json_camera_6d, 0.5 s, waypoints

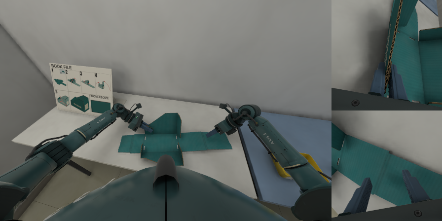R 248 120 594, -42 55 72, 77 -21 60, 56. L -88 111 646, 80 53 28, 0 47 -88, 8. Base. Head 0 46. Camera 578, 0 -70 -72
{"right": {"position": [0.248, 0.120, 0.594], "rotation": [-0.481, -0.811, 0.333, 0.769, -0.208, 0.604], "gripper": 0.056}, "left": {"position": [-0.088, 0.111, 0.646], "rotation": [0.604, -0.702, -0.378, -0.004, 0.471, -0.882], "gripper": 0.008}, "base": [0.000, 0.000, 0.000], "head": [0.001, 0.798]}

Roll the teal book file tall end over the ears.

{"right": {"position": [0.310, 0.136, 0.598], "rotation": [-0.217, -0.775, 0.593, 0.956, -0.047, 0.289], "gripper": 0.056}, "left": {"position": [-0.087, 0.113, 0.647], "rotation": [0.613, -0.696, -0.374, -0.002, 0.472, -0.882], "gripper": 0.006}, "base": [0.000, 0.000, 0.000], "head": [0.002, 0.798]}
